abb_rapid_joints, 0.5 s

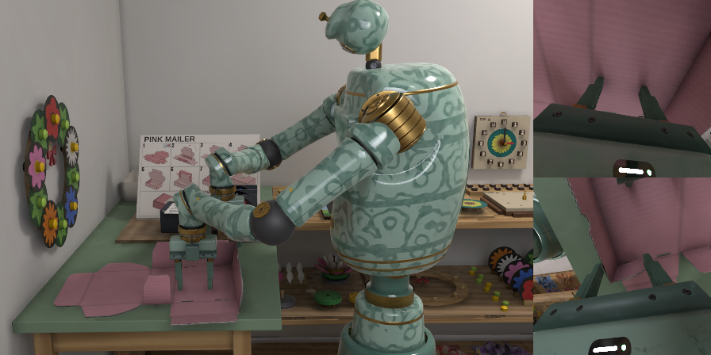R joints 61 20 -72 98 99 -120 17, 428 -59 82, -1 2 -100, 100 8 -1, 70. L joints 55 12 -65 74 84 -111 1, 493 64 17, -1 0 -100, -100 -4 1, 62. Torso joints 355. Base. Camera 315 1429 600, 0 -97 -22, -100 0 -1
T_ROB_R: MoveAbsJ [60.6,20.4,-72.0,98.4,99.3,-120.0,17.0], vmax, fine, tool0;
T_ROB_R: g_MoveTo 70.0;
T_ROB_L: MoveAbsJ [55.4,12.0,-65.1,74.2,84.3,-110.8,1.2], vmax, fine, tool0;
T_ROB_L: g_MoveTo 61.9;
Set_torso [354.7];
Set_base [0.0,0.0,0.0];

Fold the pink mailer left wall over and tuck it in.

T_ROB_R: MoveAbsJ [67.4,13.0,-64.5,71.5,102.3,-122.0,-2.1], vmax, fine, tool0;
T_ROB_R: g_MoveTo 110.0;
T_ROB_L: MoveAbsJ [54.9,6.9,-68.0,76.3,84.8,-113.7,11.5], vmax, fine, tool0;
Set_base [0.0,-0.1,0.0];
